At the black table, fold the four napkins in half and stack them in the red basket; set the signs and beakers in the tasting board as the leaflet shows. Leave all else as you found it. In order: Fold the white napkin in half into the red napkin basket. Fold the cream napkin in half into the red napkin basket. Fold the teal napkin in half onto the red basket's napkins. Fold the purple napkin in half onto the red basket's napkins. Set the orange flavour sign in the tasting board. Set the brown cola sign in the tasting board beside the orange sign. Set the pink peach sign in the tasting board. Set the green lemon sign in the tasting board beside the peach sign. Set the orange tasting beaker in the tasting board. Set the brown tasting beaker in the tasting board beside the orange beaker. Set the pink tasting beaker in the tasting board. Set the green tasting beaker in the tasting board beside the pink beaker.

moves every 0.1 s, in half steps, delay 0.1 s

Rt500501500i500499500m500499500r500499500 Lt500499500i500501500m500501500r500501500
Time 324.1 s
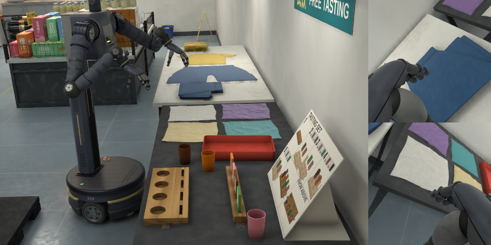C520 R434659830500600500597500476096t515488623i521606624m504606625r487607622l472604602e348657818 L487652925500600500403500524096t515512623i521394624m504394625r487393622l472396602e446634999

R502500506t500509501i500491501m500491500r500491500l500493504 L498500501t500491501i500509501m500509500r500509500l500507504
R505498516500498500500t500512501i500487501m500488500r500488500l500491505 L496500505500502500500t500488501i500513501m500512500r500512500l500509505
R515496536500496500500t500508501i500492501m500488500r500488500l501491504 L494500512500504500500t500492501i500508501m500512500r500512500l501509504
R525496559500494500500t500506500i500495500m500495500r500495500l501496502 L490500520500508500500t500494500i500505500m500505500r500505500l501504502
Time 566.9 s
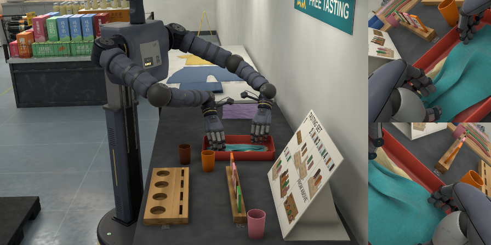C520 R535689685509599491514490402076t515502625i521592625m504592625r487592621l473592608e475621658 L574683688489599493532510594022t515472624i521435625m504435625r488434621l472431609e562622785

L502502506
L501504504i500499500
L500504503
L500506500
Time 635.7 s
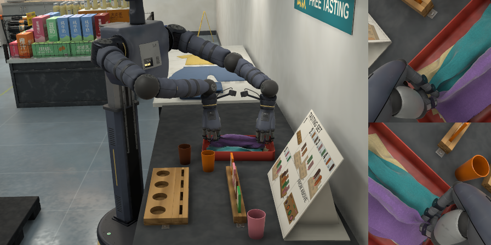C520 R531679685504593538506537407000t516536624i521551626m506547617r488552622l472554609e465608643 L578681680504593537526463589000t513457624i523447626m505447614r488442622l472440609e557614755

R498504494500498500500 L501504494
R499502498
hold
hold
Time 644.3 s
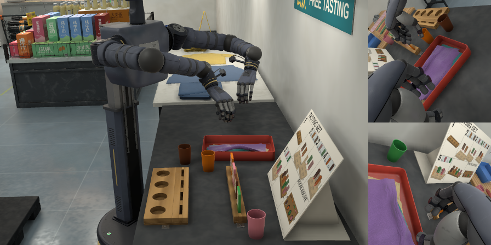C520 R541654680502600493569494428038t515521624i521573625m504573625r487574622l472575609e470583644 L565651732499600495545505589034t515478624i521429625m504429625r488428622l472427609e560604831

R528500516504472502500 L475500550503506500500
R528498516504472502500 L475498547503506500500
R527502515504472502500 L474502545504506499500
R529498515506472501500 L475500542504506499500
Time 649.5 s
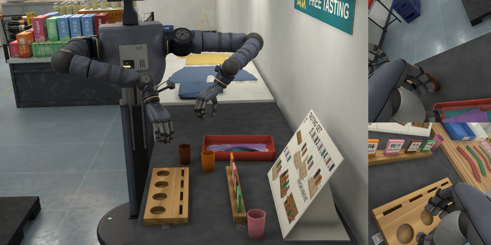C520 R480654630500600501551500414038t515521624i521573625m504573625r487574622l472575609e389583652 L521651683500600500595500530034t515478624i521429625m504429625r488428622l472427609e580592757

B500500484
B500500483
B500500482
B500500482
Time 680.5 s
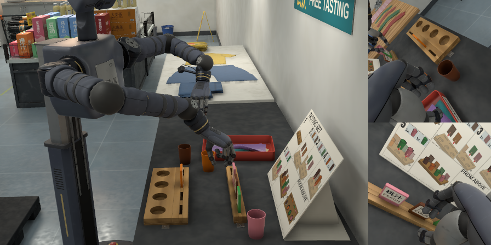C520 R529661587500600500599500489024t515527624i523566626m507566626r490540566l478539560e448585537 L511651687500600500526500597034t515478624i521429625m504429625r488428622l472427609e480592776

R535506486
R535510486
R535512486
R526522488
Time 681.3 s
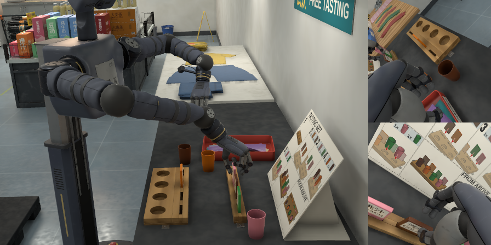C520 R541668582500600500599500489024t515527624i523566626m507566626r490540566l478539560e454590542 L511651687500600500526500597034t515478624i521429625m504429625r488428622l472427609e480592776

R498534501e505514506
R500528500
R500520500
R499514498
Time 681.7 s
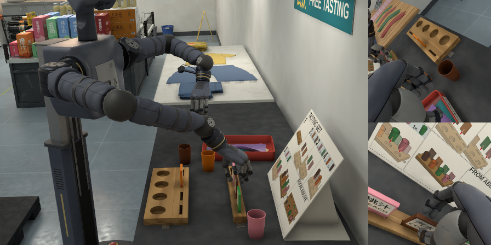C520 R541675582500600500599500489024t515527624i523566626m507566626r490540566l478539560e455593544 L511651687500600500526500597034t515478624i521429625m504429625r488428622l472427609e480592776

R498508501
R500504500
hold
hold
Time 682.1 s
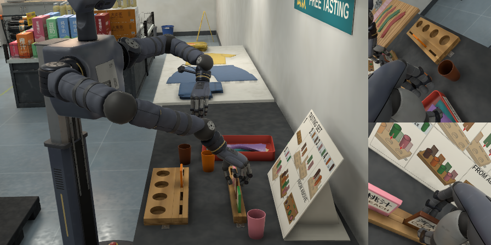C520 R541677582500600500599500489024t515527624i523566626m507566626r490540566l478539560e455595544 L511651687500600500526500597034t515478624i521429625m504429625r488428622l472427609e480592776

hold
Rt500504501i500493500m499494500
hold
Rt500505500i500493499m500494499
Rt500506499i500493499m500494499
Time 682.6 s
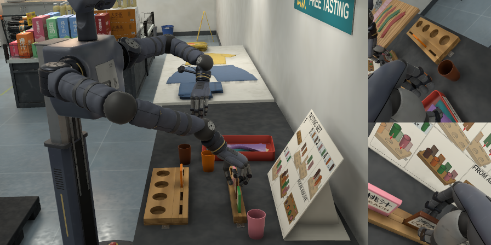C520 R541677582500600500599500489017t515530625i524561626m506562626r490540566l478539560e455595544 L511651687500600500526500597034t515478624i521429625m504429625r488428622l472427609e480592776

Rt499506500i500494500m500495500
Ri500495500m500496500
Rt499500500i500496500m500500501
Rt501507497i499497498m500498498r500500499l501500499
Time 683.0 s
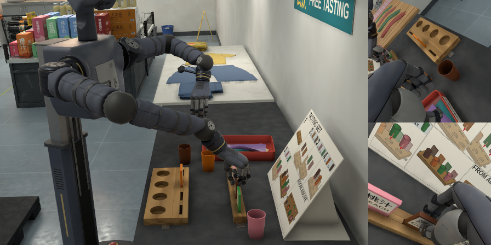C520 R541677582500600500599500489006t515535625i524555626m506556626r490540566l478539560e455595544 L511651687500600500526500597034t515478624i521429625m504429625r488428622l472427609e480592776

Rt502514495i498495497m500495497r500500497l501500497
Rt502518493i498493496m499493496
Rt502516494r500500497l501500497
Ri498491497m499492497r500500497l501501497
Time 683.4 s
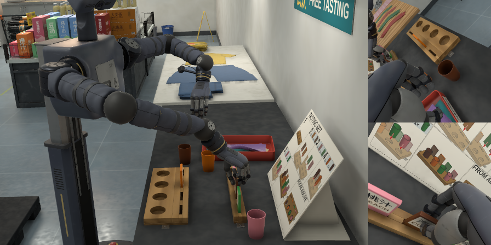C520 R541677582500600500599500489004t515537624i523554625m506556625r490540564l479539557e455595544 L511651687500600500526500597034t515478624i521429625m504429625r488428622l472427609e480592776

Rr500500497
Rr500500497l500500498
Rr500500497l500500498
hold
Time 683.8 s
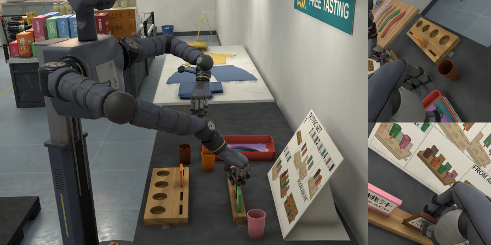C520 R541677582500600500599500489004t515536624i523554625m506555625r490540560l479540554e455595544 L511651687500600500526500597034t515478624i521429625m504429625r488428622l472427609e480592776

hold
R498494501m500493497r499501498l500501498
R498488501
R500484500
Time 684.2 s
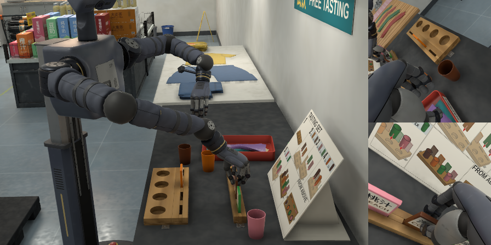C520 R541677582500600500599500489004t515536624i523554625m506555625r490541558l479540552e455595544 L511651687500600500526500597034t515478624i521429625m504429625r488428622l472427609e480592776

R499482498r500502499l500501499
R499482498
R500482500
R498480501
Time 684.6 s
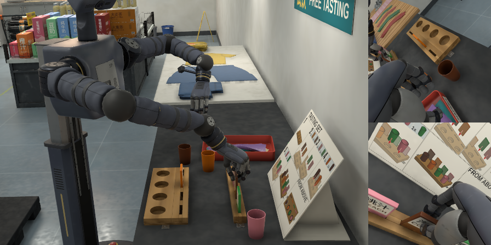C520 R541673582500600500599500489004t515536624i523554625m506555625r490543556l478542551e455593543 L511651687500600500526500597034t515478624i521429625m504429625r488428622l472427609e480592776

R496478501
R492478499
R489478499
R481480502e489480489
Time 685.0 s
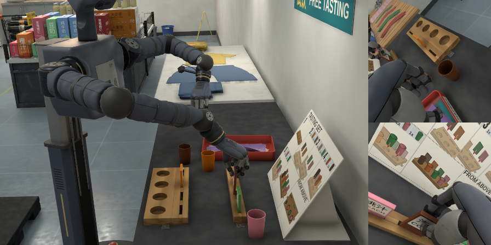C520 R540668582500600500599500489003t515537624i523554625m506555625r490543556l478542551e454591542 L511651687500600500526500597034t515478624i521429625m504429625r488428622l472427609e480592776

R474480505
R461484518
R448488530
R448492538
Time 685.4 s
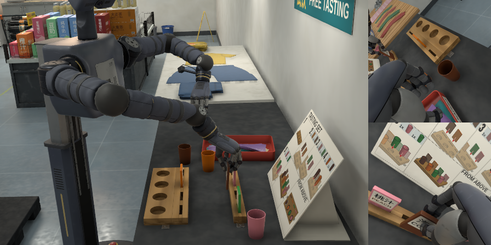C520 R535665584500600500599500489003t515537624i523554625m506555625r490543556l478542551e451587539 L511651687500600500526500597034t515478624i521429625m504429625r488428622l472427609e481591775

R453496541e498496497
R460500546e506496505
R465500550
R466500554
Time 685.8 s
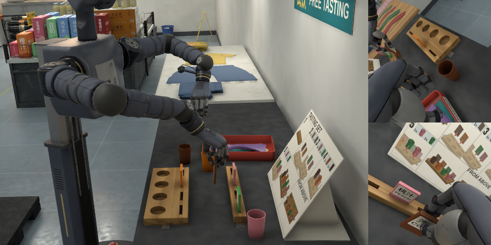C520 R524664594500600500599500489003t515537624i523554625m506555625r490543556l478542551e450587538 L511651687500600500526500597034t515478624i521429625m504429625r488428622l472427609e480592776

R468500557
R468500557
R468500557
R467500556e523502523
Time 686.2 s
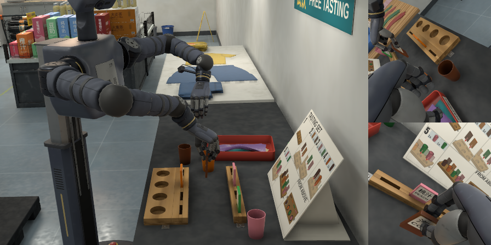C520 R517664606500600500599500489003t515537624i523554625m506555625r490543556l478542551e453589541 L511651687500600500526500597034t515478624i521429625m504429625r488428622l472427609e480592776

R466500557e526504530
R464502555e524508527
R464504555e526510533
R460508546
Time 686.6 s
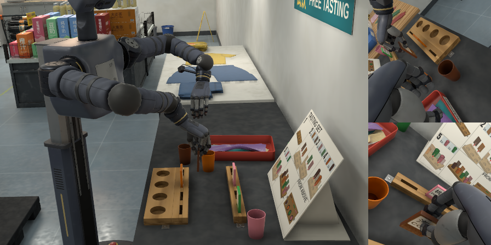C520 R510664618500600500599500489003t515537624i523554625m506555625r490543556l478542551e458590547 L511651687500600500526500597034t515478624i521429625m504429625r488428622l472427609e480592776

R457506539
R452510527
R451512518500502500500
R461514508
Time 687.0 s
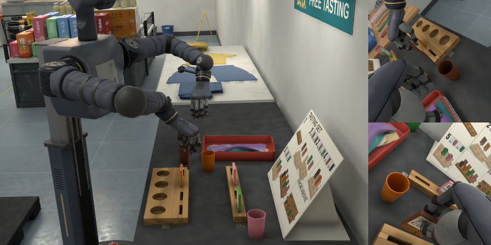C520 R501666626500600500599500489003t515537624i523554625m506555625r490543556l478542551e462593551 L511651687500600500526500597034t515478624i521429625m504429625r488428622l472427609e480592776

R475510504e500508500
R486508501
R490508500
hold
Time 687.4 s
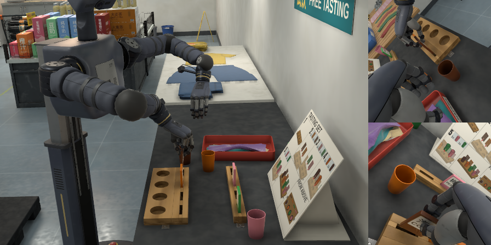C520 R495668627500600500599500488003t515537624i523554625m506555625r490543556l478542551e462596552 L511651687500600500526500597034t515478624i521429625m504429625r488428622l472427609e480592776

hold
hold
R500502500
R500504500500498497500
R500506500
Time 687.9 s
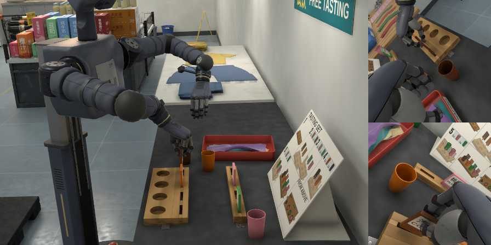C520 R495669627500600500599500488003t515537624i523554625m506555625r490543556l478542551e462597552 L511651687500600500526500597034t515478624i521429625m504429625r488428622l472427609e480592776

R500506500500496497500
R500506500500496497500
R500506500499496496500
R500506500
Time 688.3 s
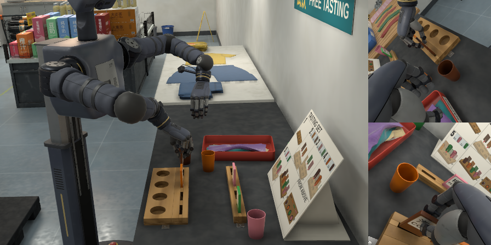C520 R495670627503600500600497491003t515537624i523554625m506555625r490543556l478542551e461598552 L511651687500600500526500597034t515478624i521429625m504429625r488428622l472427609e480592776

R499508498500498497500
R499506498500498497500e500498500
R499504498499498498500
hold
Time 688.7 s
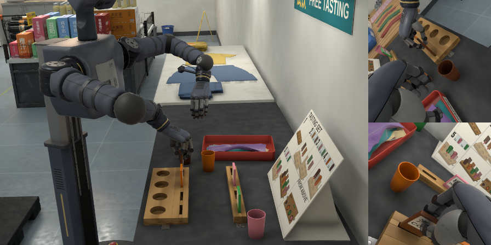C520 R495672626505600500600495493003t515537624i523554625m506555625r490543556l478542551e461598552 L511651687500600500526500597034t515478624i521429625m504429625r488428622l472427609e480592776

hold
hold
R500500503
R500502503500500497500
hold
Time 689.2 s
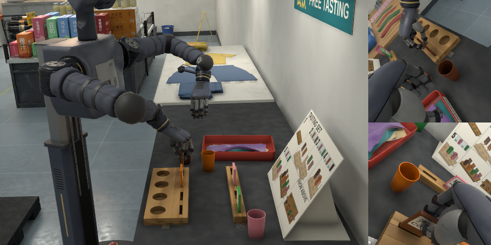C520 R495672627505600500600495493003t515537624i523554625m506555625r490543556l478542551e461598552 L511651687500600500526500597034t515478624i521429625m504429625r488428622l472427609e480592776

R498504501
R500504500
R500506500
R500506500
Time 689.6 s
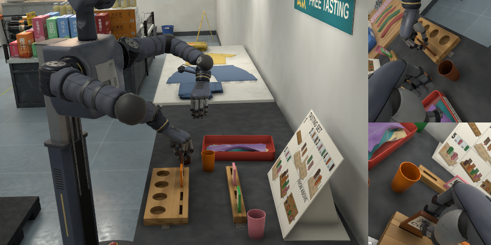C520 R495673627506600500600494493003t515537624i523554625m506555625r490543556l478542551e461599552 L511651687500600500526500597034t515478624i521429625m504429625r488428622l472427609e480592776

R500506500
R500506500
R500508500
R500508500
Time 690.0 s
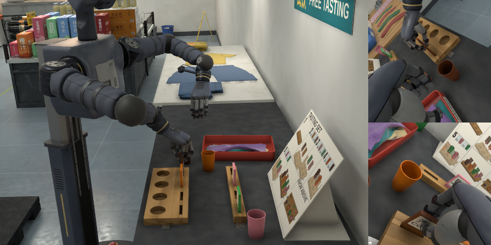C520 R495674627506600499600494493003t515537624i523554625m506555625r490543556l478542551e461600552 L511651687500600500526500597034t515478624i521429625m504429625r488428622l472427609e480592776

R500508500
R498508501
R498506501
R500504500
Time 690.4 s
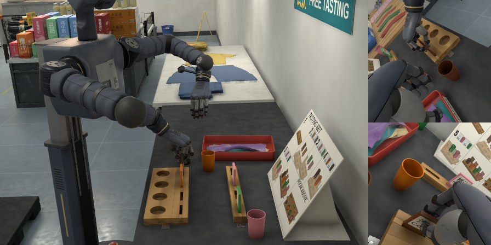C520 R495676627506600500600494493003t515537624i523554625m506555625r490543556l478542551e461602553 L511651687500600500526500597034t515478624i521429625m504429625r488428622l472427609e480592776

R499504498
R499504498
R500504500
R500504500
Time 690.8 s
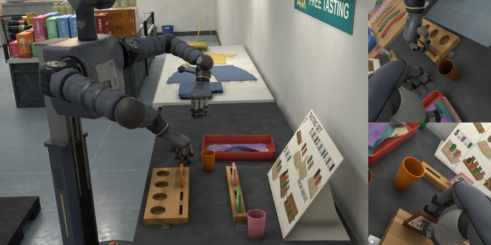C520 R495677627506600500600494493003t515537624i523554625m506555625r490543556l478542551e461602553 L511651687500600500526500597034t515478624i521429625m504429625r488428622l472427609e480592776

R500504500
R500506500
hold
R500500500
hold
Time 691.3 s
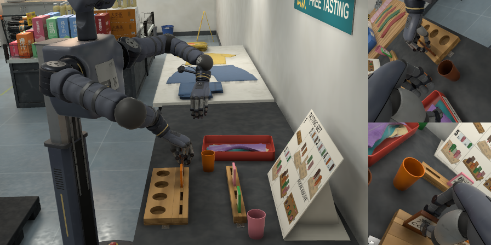C520 R496677627506600500600494493003t515537624i523554625m506555625r490543556l478542551e461603553 L511651687500600500526500597034t515478624i521429625m504429625r488428622l472427609e480592776

hold
hold
hold
hold
Rt502511497i499493497m499495498
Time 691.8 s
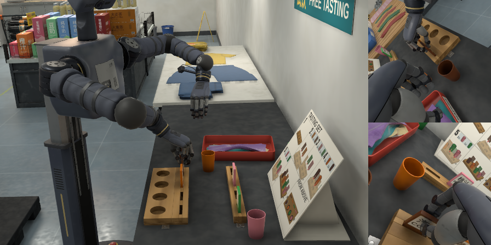C520 R496677627506600500600494493004t515536624i523554625m506555625r490543556l478542551e461603553 L511651687500600500526500597034t515478624i521429625m504429625r488428622l472427609e480592776

Rt501504499i500498499m500498499
Rt500499500i500501500m500501500
Rt500498500i500502500m500502500
Rt500497500i500503500m500503500
Rt500496500i500504500m500504500
R499500498t500493500i500509500m500508500r500500503l500499504
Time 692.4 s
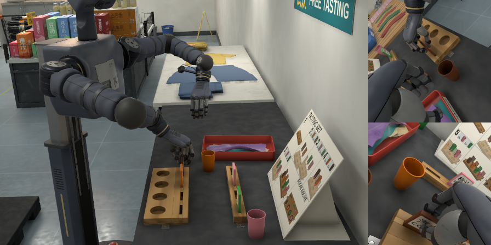C520 R496677627506600500600494493010t515533624i523557625m506558625r490543556l478542551e461603553 L511651687500600500526500597034t515478624i521429625m504429625r488428622l472427609e480592776

Rt500496500i500508500r500499504l500499503
Rr500498507l501498505
Rl500500503
Rt500499500r500501503l500500503
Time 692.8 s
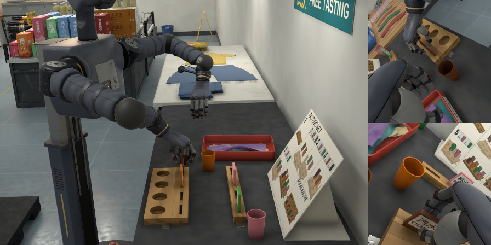C520 R495677627506600500600494493022t515528624i523565625m506565625r490541562l478540555e461603553 L511651687500600500526500597034t515478624i521429625m504429625r488428622l472427609e480592776

Rr500500502l500500503
Rr500500502l500500502
Rr500499502
Rl501500501
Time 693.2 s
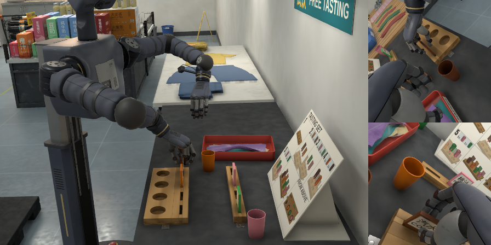C520 R495677627506600500600494493023t515528624i523566625m506565625r490541565l478540558e461603553 L511651687500600500526500597034t515478624i521429625m504429625r488428622l472427609e480592776

hold
hold
R500498500l500499501
R500494500
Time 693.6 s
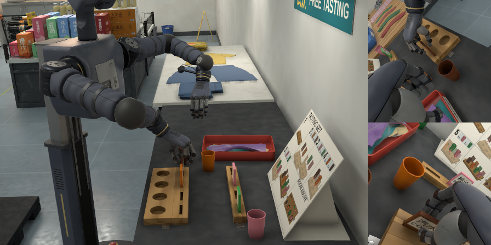C520 R495677627506600500600494493023t515528624i523566625m506565625r490541566l479540559e461603553 L511651687500600500526500597034t515478624i521429625m504429625r488428622l472427609e480592776

R500488500
R500482500
R500476500
R498470501
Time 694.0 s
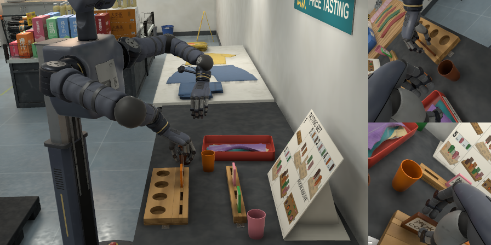C520 R496674627506600500600494493023t515528624i523566625m506565625r490540566l478539560e461601552 L511651687500600500526500597034t515478624i521429625m504429625r488428622l472427609e480592776

R500466500
R504462499e503470498
R511462494498500501500
R518466491500500503500
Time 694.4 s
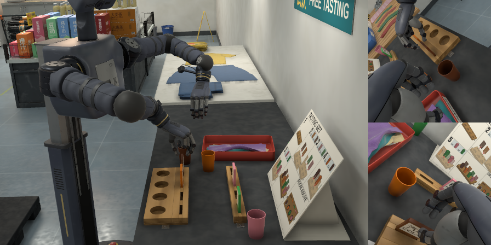C520 R496667627506600499600494493023t515528624i523566625m506565625r490540566l478539560e461597551 L511651687500600500526500597034t515478624i521429625m504429625r488428622l472427609e480592776

R526474488501502507500
R532482486502504509500
R533488484501502507500
R535492483
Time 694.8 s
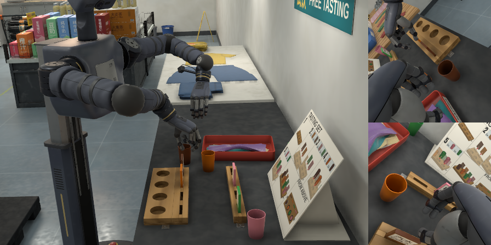C520 R502662624501600500600499492023t515528624i523566625m506565625r490540566l478539560e460592550 L511651687500600500526500597034t515478624i521429625m504429625r488428622l472427609e480592776

R537496482e498486497
R537498482
R535498483
R535498483
